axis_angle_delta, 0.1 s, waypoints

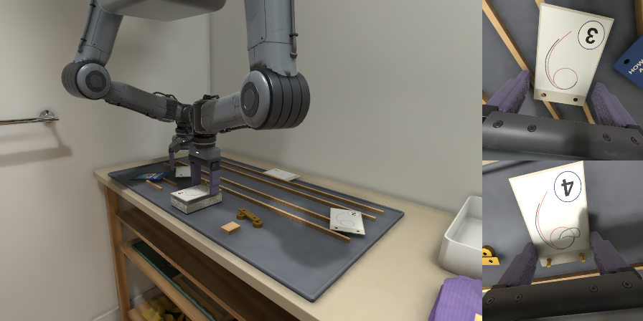R 119 9 56, 0 0 -100, 3 100 0, 79. L 237 281 29, 0 0 -100, -83 56 0, 94. Base. Camera -378 -634 372, 68 68 -28, 71 -71 1

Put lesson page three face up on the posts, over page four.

right position: 0.0 0.0 -1.0; gripper: 7.1
left rotation: -0.28 0.61 -0.74 0.3; gripper: 9.4
base: 0.0 0.0 0.0
